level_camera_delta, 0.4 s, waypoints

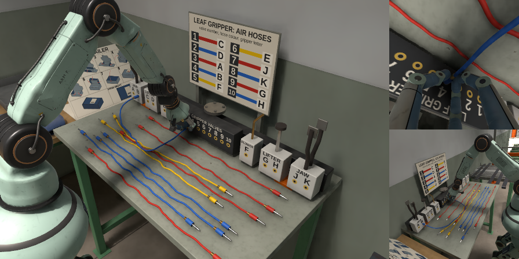R -32 699 1094, 33 89 32, -75 4 66, 4, tips 0 -16 145, 4 5 143, -4 7 141. Base. Camera 752, 0 54 84, 100 0 0

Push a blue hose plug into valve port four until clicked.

R499499500500500499496t500500499i507501500m492500502
